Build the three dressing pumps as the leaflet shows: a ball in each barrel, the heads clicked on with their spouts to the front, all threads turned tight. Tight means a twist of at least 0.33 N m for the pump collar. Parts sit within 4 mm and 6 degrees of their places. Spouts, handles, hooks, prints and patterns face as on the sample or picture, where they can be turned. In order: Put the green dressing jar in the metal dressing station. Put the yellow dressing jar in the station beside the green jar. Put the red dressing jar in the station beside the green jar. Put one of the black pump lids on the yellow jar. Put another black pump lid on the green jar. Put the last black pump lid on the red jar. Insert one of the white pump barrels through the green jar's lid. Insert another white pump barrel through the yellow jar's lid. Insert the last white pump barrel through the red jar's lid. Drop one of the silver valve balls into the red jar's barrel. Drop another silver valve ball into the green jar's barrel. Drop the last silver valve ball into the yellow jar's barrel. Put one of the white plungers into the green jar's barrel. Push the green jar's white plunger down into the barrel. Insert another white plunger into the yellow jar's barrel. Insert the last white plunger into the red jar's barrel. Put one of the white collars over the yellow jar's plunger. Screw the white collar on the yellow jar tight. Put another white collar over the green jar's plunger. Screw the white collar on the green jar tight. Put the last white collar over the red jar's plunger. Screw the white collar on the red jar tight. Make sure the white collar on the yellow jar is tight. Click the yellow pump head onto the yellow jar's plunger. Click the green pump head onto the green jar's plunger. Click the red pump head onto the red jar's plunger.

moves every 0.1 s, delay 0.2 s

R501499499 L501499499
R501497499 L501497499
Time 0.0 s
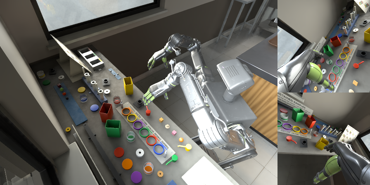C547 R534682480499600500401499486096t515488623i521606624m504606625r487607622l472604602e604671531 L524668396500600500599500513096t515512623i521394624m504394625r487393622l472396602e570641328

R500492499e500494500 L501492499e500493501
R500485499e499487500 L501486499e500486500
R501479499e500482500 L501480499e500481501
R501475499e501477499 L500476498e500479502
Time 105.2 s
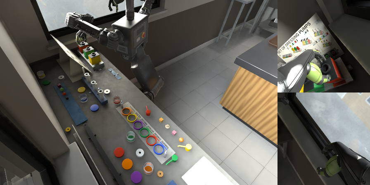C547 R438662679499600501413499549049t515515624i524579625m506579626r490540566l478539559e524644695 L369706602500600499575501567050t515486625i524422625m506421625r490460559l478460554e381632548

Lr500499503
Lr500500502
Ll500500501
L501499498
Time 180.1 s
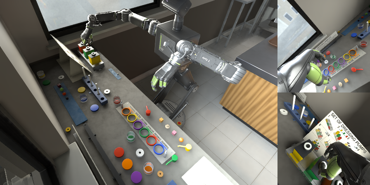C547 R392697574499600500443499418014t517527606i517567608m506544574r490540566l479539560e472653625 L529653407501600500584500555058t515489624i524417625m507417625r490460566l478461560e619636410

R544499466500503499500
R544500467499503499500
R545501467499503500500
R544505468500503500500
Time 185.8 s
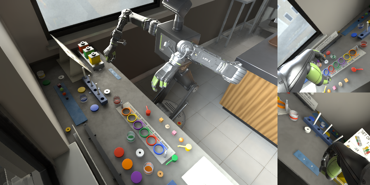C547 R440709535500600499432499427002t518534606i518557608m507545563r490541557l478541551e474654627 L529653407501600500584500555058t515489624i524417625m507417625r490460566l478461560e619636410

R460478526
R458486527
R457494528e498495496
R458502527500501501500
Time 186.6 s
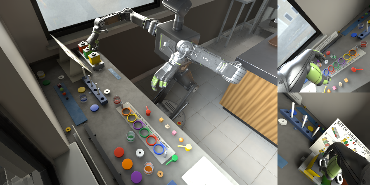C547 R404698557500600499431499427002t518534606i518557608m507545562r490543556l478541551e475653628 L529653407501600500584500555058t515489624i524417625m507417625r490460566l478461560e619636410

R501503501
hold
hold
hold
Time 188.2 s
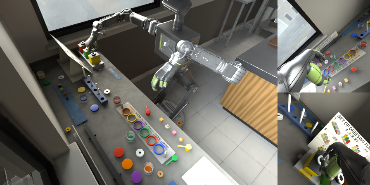C547 R401705559499600499431499428002t518534606i518557608m507545562r490543556l478541551e474654627 L529653407501600500584500555058t515489624i524417625m507417625r490460566l478461560e619636410

hold
hold
R501498500
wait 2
R501498500
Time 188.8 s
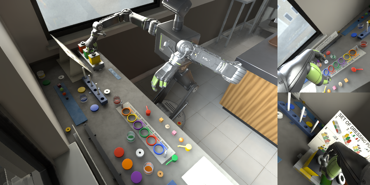C547 R400706559499600500431500428002t518534606i518557608m507545562r490543556l478541551e474654626 L529653407501600500584500555058t515489624i524417625m507417625r490460566l478461560e619636410

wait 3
R501499500t500503499i500497499
R501500500t499500500i500499500
Rt500498500i500502500
Rt500496500i499504499
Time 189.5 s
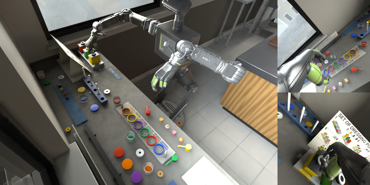C547 R400706559499600500431500427002t517534606i518558608m507545562r490543556l478541551e473654626 L529653407501600500584500555058t515489624i524417625m507417625r490460566l478461560e619636410

Rt500491501i499509499m500499503r500499502l500499502
Rm500499507r500497503l501497503
Rt500497500m500499509r500499505l500498505
Rt500501499r500499503
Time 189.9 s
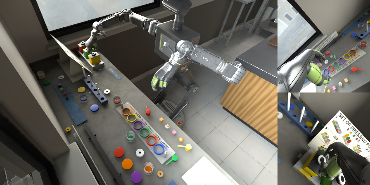C547 R400706559499600500431500427012t517527607i518564607m507544564r490542557l478541552e473654626 L529653407501600500584500555058t515489624i524417625m507417625r490460566l478461560e619636410

Rm500500505r500500502l500500502
Rr500500502l501500502
Rr500500502
R501499501r500500502l501500502
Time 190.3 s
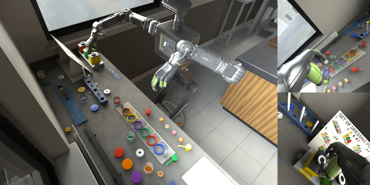C547 R400706559499600500431500427014t517526606i517567607m507543573r490541561l478539556e473654626 L529653407501600500584500555058t515489624i524417625m507417625r490460566l478461560e619636410

Rr500500502l500500502
Rr500500502
Rr500500502
hold
R502494500r500499501
R502484499
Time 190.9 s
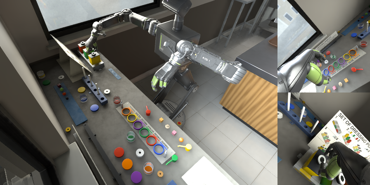C547 R400706559499600500431500427014t517527606i517567607m507543574r490541565l478539559e473654626 L529653407501600500584500555058t515489624i524417625m507417625r490460566l478461560e619636410

R503477491500502500500
R507476476500506500500
R511481462500510500500
R513489454500512500500e486487480
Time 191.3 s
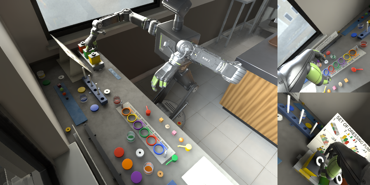C547 R401701558500600500430500428014t517527606i517567607m507543574r490540566l478539559e473653626 L529653407501600500584500555058t515489624i524417625m507417625r490460566l478461560e619636410

R514495451500512500500e482486472
R514497450500513501500e482488469
R514497450499513500500e482489465
R514497451499513500500e482488459
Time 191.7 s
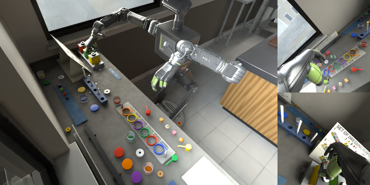C547 R406696539500600500420500441014t517527606i517567607m507543574r490540566l478539559e467648617 L529653407501600500584500555058t515489624i524417625m507417625r490460566l478461560e619636410

R514497451500513500500e484486455
R514497451500513500500
R514497450500513500500
R514498450499513501500
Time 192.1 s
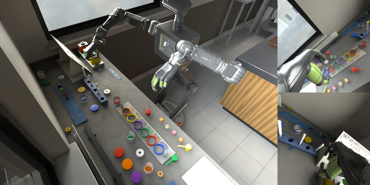C547 R411695516500600500410500457014t517527606i517567607m507543574r490540566l478539559e459642600 L529653407501600500584500555058t515489624i524417625m507417625r490460566l478461560e619636410

R514498451499513501500
R514498452500513500500e501493441
R514498451500513500500e506494439
R514498451499513500500e510498439
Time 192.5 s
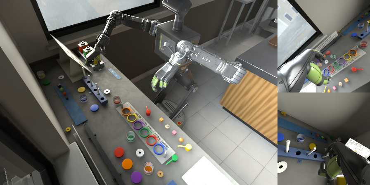C547 R417695494500600499403500476014t517527606i517567607m507543574r490540566l478539559e455640576 L529653407501600500584500555058t515489624i524417625m507417625r490460566l478461560e619636410

R513501453499512500500
R512505455500511501500
R510511466500509501500
R506517483499505500500
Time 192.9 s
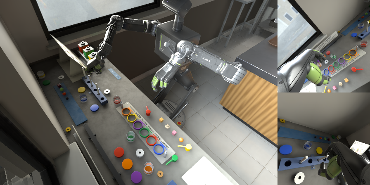C547 R423695472501600499400501495014t517527606i517567607m507543574r490540566l478539559e459638550 L529653407501600500584500555058t515489624i524417625m507417625r490460566l478461560e619636410

R501515496499502500500
hold
hold
hold
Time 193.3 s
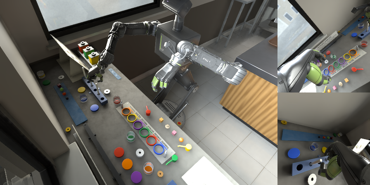C547 R425702462501600499400501505014t517527606i517567607m507543574r490540566l478539559e464644537 L529654407501600500584500555058t515489624i524417625m507417625r490460566l478461560e619636410

hold
R501499501
hold
hold
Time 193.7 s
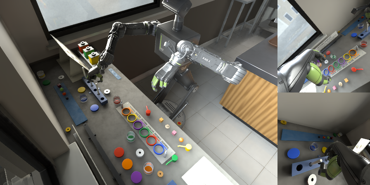C547 R425702462500600499400500504014t517527606i517567607m507543574r490540566l478539559e464644537 L529653407500600500584500555058t515489624i524417625m507417625r490460566l478461560e619636410

hold
hold
R500499502
R500499503
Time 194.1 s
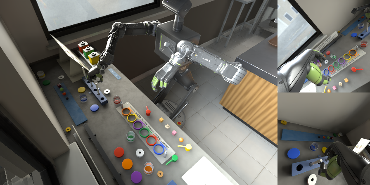C547 R425702462500600499400500504014t517527606i517567607m507543574r490540566l478539559e463644537 L529653407501600500584500555058t515489624i524417625m507417625r490460566l478461560e619636410

hold
hold
hold
R501505502
R501511502
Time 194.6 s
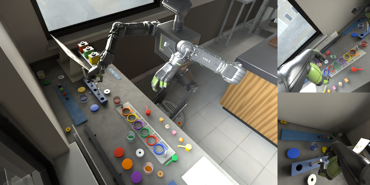C547 R425702462500600499400500504014t517527606i517567607m507543574r490540566l478539559e463644538 L529653407501600500584500555058t515489624i524417625m507417625r490460566l478461560e619636410

R501513501
R501511501t500505500i500495500
R501509502
R501505502
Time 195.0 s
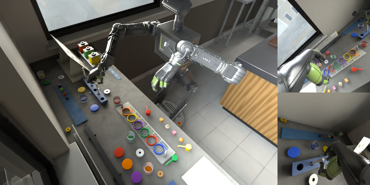C547 R425707462500600499400501504013t517527606i517567607m507543574r490540566l478539559e463646538 L529653407501600500584500555058t515489624i524417625m507417625r490460566l478461560e619636410

R500501502500500500500i500495500
Rt500501500
Rt500502500i500495500
Rt500503500i500495500
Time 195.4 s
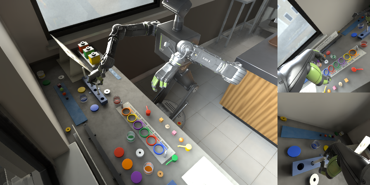C547 R425709462500600499400500504005t517532606i518561608m507543574r490540566l478539559e463648537 L529653407501600500584500555058t515489624i524417625m507417625r490460566l478461560e619636410

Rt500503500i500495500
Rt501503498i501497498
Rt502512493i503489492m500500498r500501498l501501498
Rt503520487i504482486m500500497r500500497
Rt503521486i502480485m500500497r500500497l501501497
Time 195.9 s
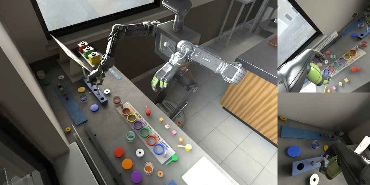C547 R425709462500600499400500504001t517534607i518557608m507543574r490540566l478539559e463648537 L529653407500600500584500555058t515489624i524417625m507417625r490460566l478461560e619636410

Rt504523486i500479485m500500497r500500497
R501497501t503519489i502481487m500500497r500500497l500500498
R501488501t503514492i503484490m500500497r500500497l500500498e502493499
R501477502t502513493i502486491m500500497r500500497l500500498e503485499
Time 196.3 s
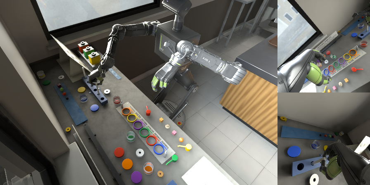C547 R425709462500600499400500504000t517535606i519557608m507544570r490540562l479540556e463648537 L529653407501600500584500555058t515489624i524417625m507417625r490460566l478461560e619636410

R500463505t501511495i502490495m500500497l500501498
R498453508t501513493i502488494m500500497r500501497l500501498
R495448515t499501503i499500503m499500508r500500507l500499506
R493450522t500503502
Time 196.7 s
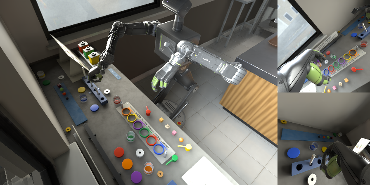C547 R425700463500600499400500504000t518540604i520551605m507544566r490540559l479540554e463642538 L529654407501600500584500555058t515489624i524417625m507417625r490460566l478461560e619636410

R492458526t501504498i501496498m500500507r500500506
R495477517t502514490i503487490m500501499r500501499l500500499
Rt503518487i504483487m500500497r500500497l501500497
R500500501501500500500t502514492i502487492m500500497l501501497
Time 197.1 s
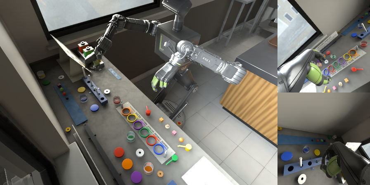C547 R423679471500600499400500504000t517541607i520552608m506543574r490540565l478539559e462632547 L529653407500600500584500555058t515489624i524417625m507417625r490460566l478461560e619636410

Rt502508495i502492495m500500497r500500497l501501497
Rt501503498i501497498m500500497r500500497
R501499502t501500498i501500499m500500497l500500498
R500499502r500500498l500500498
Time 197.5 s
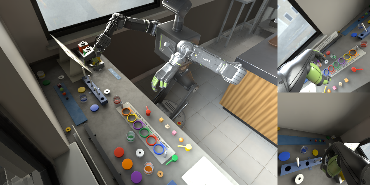C547 R422677472500600500400500504000t517541606i519550607m506544570r490540562l479540556e462632547 L529654407501600500584500555058t515489624i524417625m507417625r490460566l478461560e619636410

R501504496502500500500t500499499i500502500m500500499r499500500l501500500
R501511489505500499500t500496500i500505500m500500504r499500503l500499503
R501516484506500499500t500494501i499509501m500500506r500500504
R502517482507500499500t500494501i498508501m500500506r500500503
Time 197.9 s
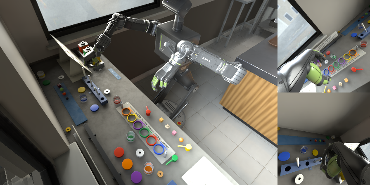C547 R422678471500600501400500504000t517539605i520552607m506544567r490540559l479540553e463632546 L529653407501600500584500555058t515489624i524417625m507417625r490460566l478461560e619636410

R502517482507500499500t500494501i498507501r500500502l500500502
R502516482507500500500t500495500i499506500r500500502
R501515483507500500500t500496500i499504500r500500502l500500502
R501514484506500500500r500500502
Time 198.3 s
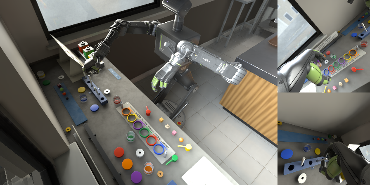C547 R423686463503599512400503504005t517533606i518561608m506543574r490540563l478539557e469638531 L529654406501600500584500555058t515489624i524417625m507417625r490460566l478461560e619636410

R502512487504500500500t500497501i499503500l501500501
R502508494503501500500t500497500e545525459
R502503501t500498500e537518471
Re517506489
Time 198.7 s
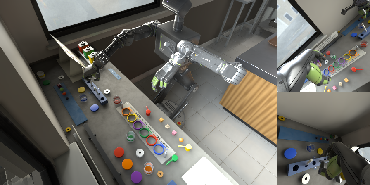C547 R423693456504598521400503504011t517528606i517566608m506543574r490540566l478539559e481647514 L529653407501600500584500555058t515489624i524417625m507417625r490460566l478461560e619636410

R500500505
hold
R500499504
R501499503500500500500
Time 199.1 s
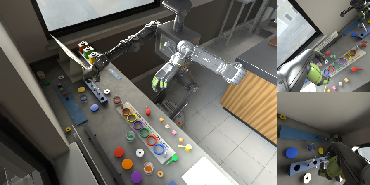C547 R424694455504597522400503505014t517527606i517568608m506543574r490540566l479539559e491651506 L529654407501600500584500555058t515489624i524417625m507417625r490460566l478461560e619636410

hold
L501499501
R501498504
Re502501498
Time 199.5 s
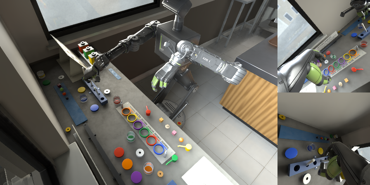C547 R423695455504597523400503505014t517527606i517568608m506543574r490540566l479539559e490651507 L529653407501600500584500555058t515489624i524417625m507417625r490460566l478461560e619636410

hold
hold
hold
hold
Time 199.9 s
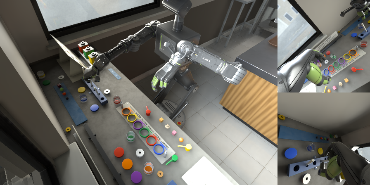C547 R423694455504597522400503505014t517527606i517568608m506543574r490540566l479539559e491651506 L529653407500600500584500555058t515489624i524417625m507417625r490460566l478461560e619636410

R501500502500497499500e483496512
R501501502500494498500
R501501503499490498500
R502502502499488497500
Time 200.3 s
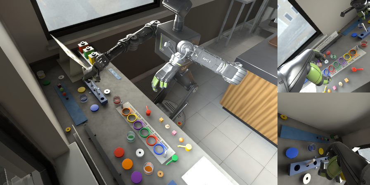C547 R423695455504597523400504502014t517527606i517568608m506543574r490540566l479539559e488651508 L529654406500600500584500555058t515489624i524417625m507417625r490460566l478461560e619636410

R502501500500487496500
R503502498500486496500
R502502498499486497500
R501502499499486497500
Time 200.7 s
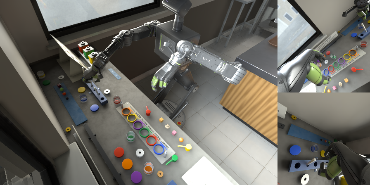C547 R423695454505597523402508484014t517527606i517568608m506543574r490540566l479539559e477648518 L529653407501600500584500555058t515489624i524417625m507417625r490460566l478461560e619636410

R501502500500487496500
R500502500500487496500
R501502499499487497500
R501502499499487497500
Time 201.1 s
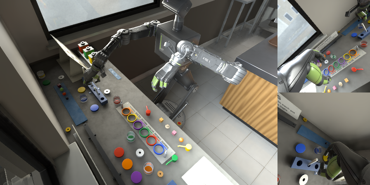C547 R423697453505597524408513464014t517527606i517568608m506543574r490540566l479539559e473649522 L529653407500600500584500555058t515489624i524417625m507417625r490460566l478461560e619636410

R501503500500486496500
R501505501500487496500
R501511503499492498500
R502515506
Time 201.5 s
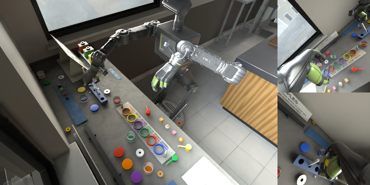C547 R423698452505597524418518446014t517527606i517568608m506543574r490540566l479539559e471650525 L529653407501600500584500555058t515489624i524417625m507417625r490460566l478461560e619636410

R501510505
hold
hold
hold
